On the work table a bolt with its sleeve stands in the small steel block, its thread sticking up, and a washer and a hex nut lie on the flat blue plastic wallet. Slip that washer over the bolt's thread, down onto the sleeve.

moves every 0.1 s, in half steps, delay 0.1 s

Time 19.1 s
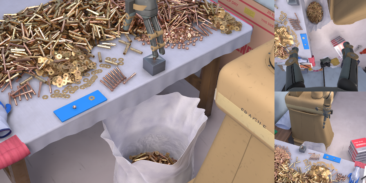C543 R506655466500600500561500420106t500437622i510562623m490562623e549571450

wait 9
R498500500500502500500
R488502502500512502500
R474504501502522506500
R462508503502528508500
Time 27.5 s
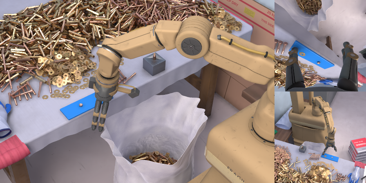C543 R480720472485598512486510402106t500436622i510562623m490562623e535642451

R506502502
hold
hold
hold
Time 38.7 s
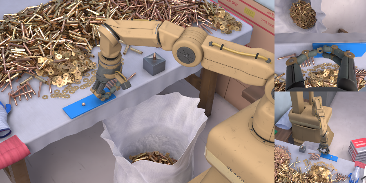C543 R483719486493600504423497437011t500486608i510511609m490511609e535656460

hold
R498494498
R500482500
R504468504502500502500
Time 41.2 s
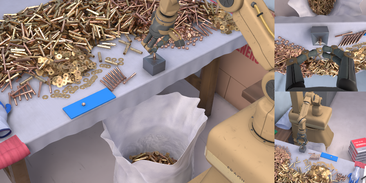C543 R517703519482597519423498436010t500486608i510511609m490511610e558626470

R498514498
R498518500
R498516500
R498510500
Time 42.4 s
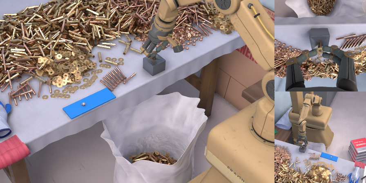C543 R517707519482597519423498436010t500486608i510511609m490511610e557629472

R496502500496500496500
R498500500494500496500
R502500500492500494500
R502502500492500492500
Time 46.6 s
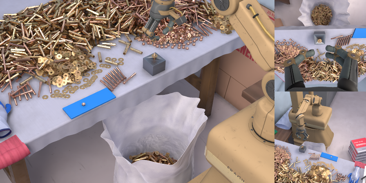C543 R520689515495600502423498437023t500481608i510518609m490518609e556630472

hold
hold
hold
hold
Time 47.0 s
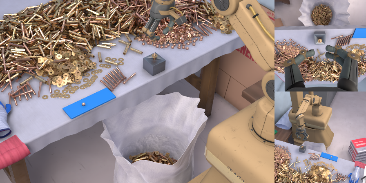C543 R520689515495600502423498437023t500481608i510518609m490518609e556630472

hold
hold
hold
hold
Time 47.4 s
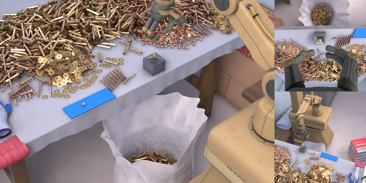C543 R520689515495600502423498437023t500481608i510518609m490518609e556630472

done
